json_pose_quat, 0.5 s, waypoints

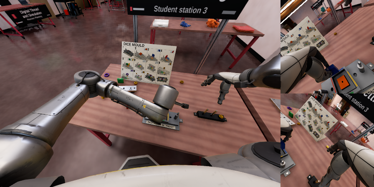R 403 -403 220, 0 0 -100, 100 0 0, 104, tips 9 -10 133, 25 112 135, 7 113 135, -11 113 131. L 433 -179 104, 0 0 -100, -94 33 0, 2, tips 16 -37 134, 17 -63 135, 7 -47 70, -11 -45 63. Base. Camera 131 -12 581, 64 -6 -77, -10 -99 0
{"right": {"position": [0.403, -0.403, 0.220], "rotation": [0.001, -0.707, -0.707, 0.001], "gripper": 0.104, "thumb": [0.009, -0.010, 0.133], "index": [0.025, 0.112, 0.135], "middle": [0.007, 0.113, 0.135], "ring": [-0.011, 0.113, 0.131]}, "left": {"position": [0.433, -0.179, 0.104], "rotation": [0.002, -0.580, 0.815, 0.000], "gripper": 0.002, "thumb": [0.016, -0.037, 0.134], "index": [0.017, -0.063, 0.135], "middle": [0.007, -0.047, 0.070], "ring": [-0.011, -0.045, 0.063]}, "base": [0.000, 0.000, 0.000]}

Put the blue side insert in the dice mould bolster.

{"right": {"position": [0.403, -0.402, 0.220], "rotation": [0.000, -0.707, -0.707, 0.001]}, "left": {"position": [0.422, -0.191, 0.092], "rotation": [0.002, -0.585, 0.811, 0.000], "gripper": 0.000, "thumb": [0.016, -0.042, 0.132], "index": [0.018, -0.058, 0.134]}}
